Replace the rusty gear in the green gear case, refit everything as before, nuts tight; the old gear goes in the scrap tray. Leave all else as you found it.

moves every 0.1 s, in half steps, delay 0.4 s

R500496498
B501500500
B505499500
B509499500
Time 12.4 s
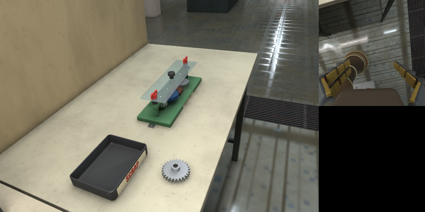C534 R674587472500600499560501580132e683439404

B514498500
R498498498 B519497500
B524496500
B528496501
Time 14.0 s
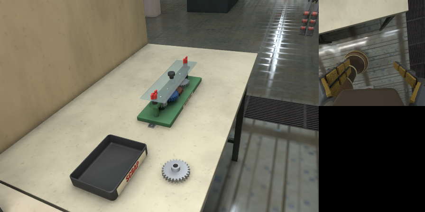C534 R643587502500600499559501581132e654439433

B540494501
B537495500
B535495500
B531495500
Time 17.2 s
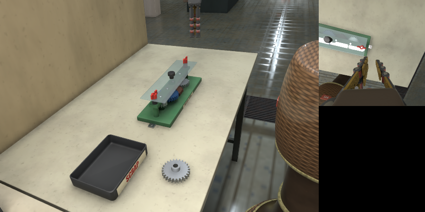C534 R532588525501600500515500599022e583448464

R480548496
R496530499499498504500
R504516499
R504508499
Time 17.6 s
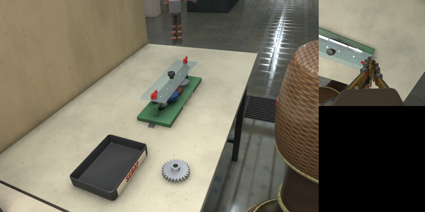C534 R513597524501600500502500600000e571458466

R502504498
hold
hold
hold
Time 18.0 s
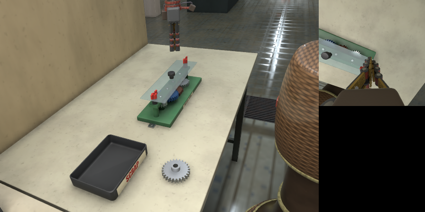C534 R512603523500600500501500600000e568463468

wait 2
R502494498
hold
R502494498
hold
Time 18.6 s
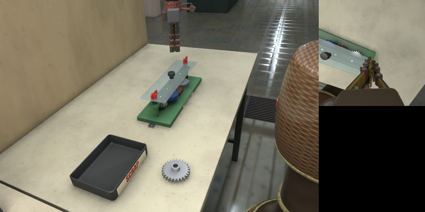C534 R512604523500600500501500600000e568464468

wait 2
R512518492
R521538488
R521548488
R508536489502498500500
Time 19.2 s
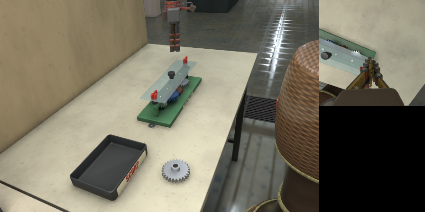C534 R512603523500600500501500600000e568463468

R499518467502492500500
R501504439500486500500
R523494431500484500500
R549496441500484500500
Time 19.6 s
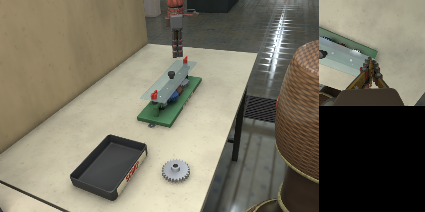C534 R515611522500600500501500600000e567466469

R570498470500482500500
R577498502500482500500
R566496536498482500500
R551498560498482498500
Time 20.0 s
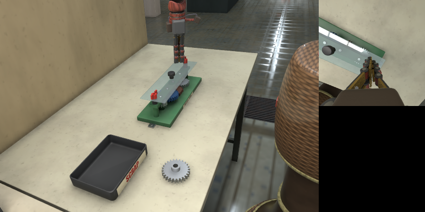C534 R517612511500600500491500600000e567463465

R515498573500482498500
R486498569500482498500
R459496540500482500500
R445494509502484500500
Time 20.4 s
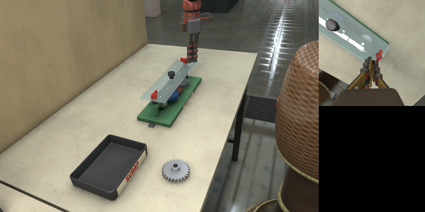C534 R530612512500600500479500598000e573459465

R442494484502484500500
R443494472502482500500
R446496466502482502500
R455498460502482502500
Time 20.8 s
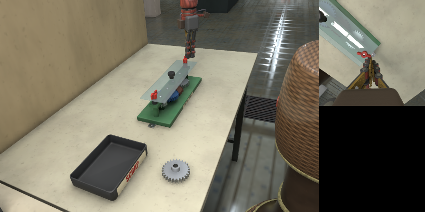C534 R527613524500600499466501594000e573464471

R486498448500482500500
R519496439500482500500
R554496448500482500500
R574498470498484500500
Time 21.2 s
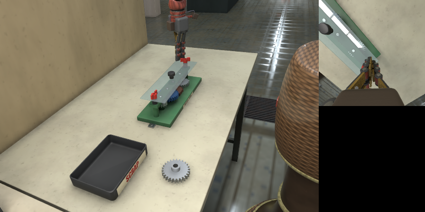C534 R515612519500600500455500589000e567466468

R576498508498484500500
R568498537498482500500
R540498563500482500500
R515498573500482500500
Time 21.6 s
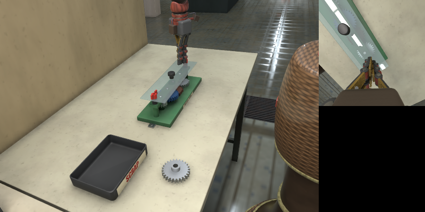C534 R520612508500600501444499583000e567462463

R479496569500482500500
R456496552500484500500
R446496515502484500500
R447496481502482500500
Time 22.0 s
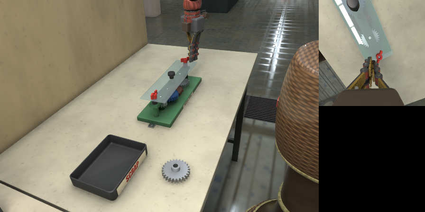C534 R531613516500600500434500575000e574460467

R454496454502482500500
R460496445502482500500
R467496442502482500500
R479496443500482500500
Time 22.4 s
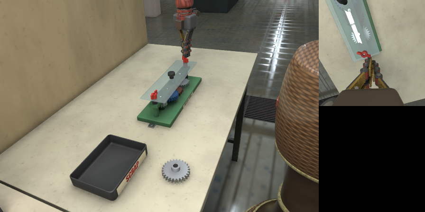C534 R522613525500600499425500567000e571466472

R513496448500482500500
R548498455498484500500
R572498478498484502500
R578498508498482500500
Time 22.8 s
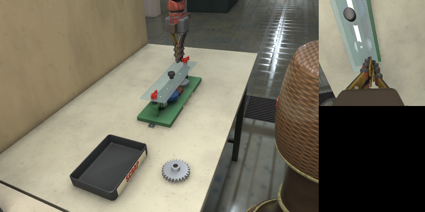C534 R514613514500600501417500556000e566465466

R564496544500482500500
R541498566500482500500
R507500573500484500500
R477498571500482498500
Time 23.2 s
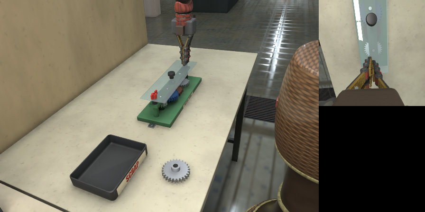C534 R523613507500600500411500546000e569460462

R449496549500482498500
R434496521502482500500
R444496484502484500500
R462494455502484500500
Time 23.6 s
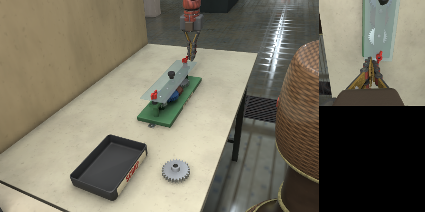C534 R529613520500600500406500534000e574462469

R481494437500482500500
R492494433500482502500
R499496434500482502500
R508498440500482500500
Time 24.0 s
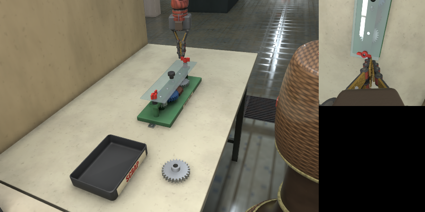C534 R518613523501600500402501522000e569467471

R535498460500482500500
R563500481500482500500
R574498516500484500500
R564496544498484500500
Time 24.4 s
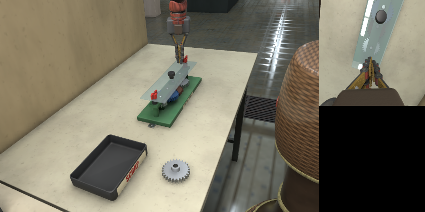C534 R516612510500600500400500509000e567463464

R535496569498482500500
R503498574500482500500
R470500565500482498500
R447496550502484498500
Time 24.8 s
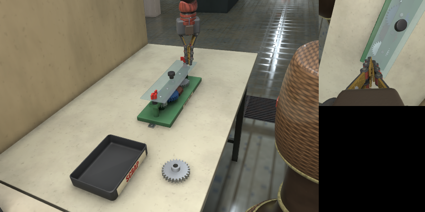C534 R527613508500600501400500497000e571459463

R433494519502482500500
R431496486502482500500
R458496456502482500500
R488496440502484502500
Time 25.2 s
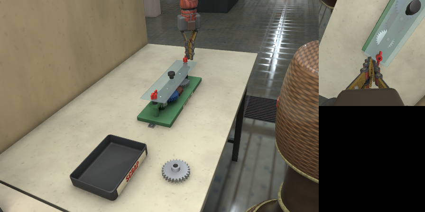C534 R526613523500600499401500484000e573463470

R513496435500482502500
R523496437500482500500
R528496443500482500500
R529492449500484500500
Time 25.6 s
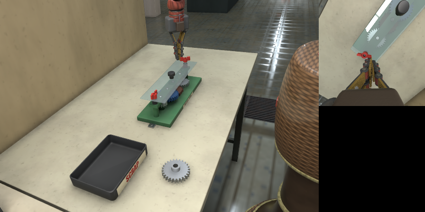C534 R515613520501600500404501472000e567467469

R518470463
R504450478498496500500
R496456491
hold
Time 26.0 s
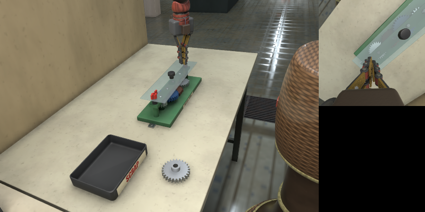C534 R520612507500600501408500460000e568462463

hold
hold
hold
hold
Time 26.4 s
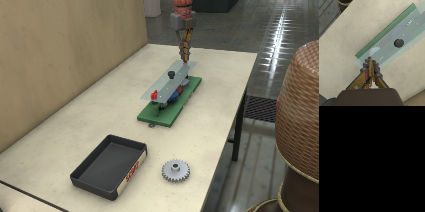C534 R520605503500600500410500457000e571456458

R504482499500500500540
R504470499500500500540
R501462504500504502540
R504464509500510502540
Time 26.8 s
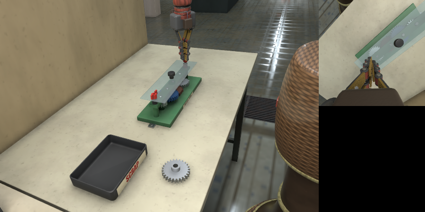C534 R520606503500600500410500457000e571456458

R505462515500516500540
R506462522500520500540
R506474532500522500540
R508490539500524500533
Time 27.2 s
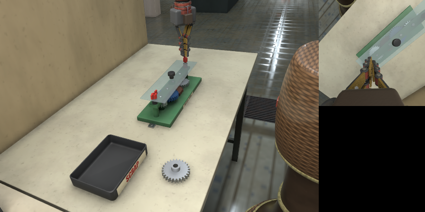C534 R520600504500600500409500459000e573453457

R508504539500522500500
R508512532500520500500
R508520522500516500500
R505528515500510500500
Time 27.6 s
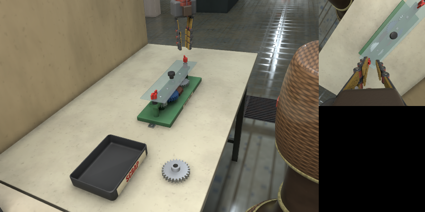C534 R521595509500600500404500472030e575451457

R503544507502506500500
R502558500
R500550498
R500532498
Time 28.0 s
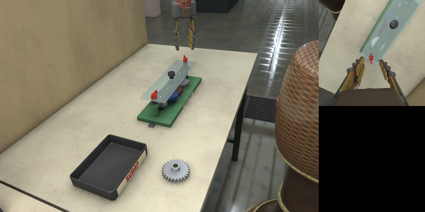C534 R522598515500600500401500485050e575454462

R502516498
R505508497
R502502498
hold
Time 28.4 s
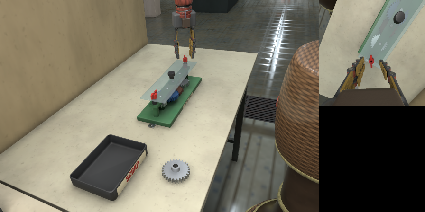C534 R522609516500600500401500487050e572460465

hold
hold
R502496498500500500460
R504496499
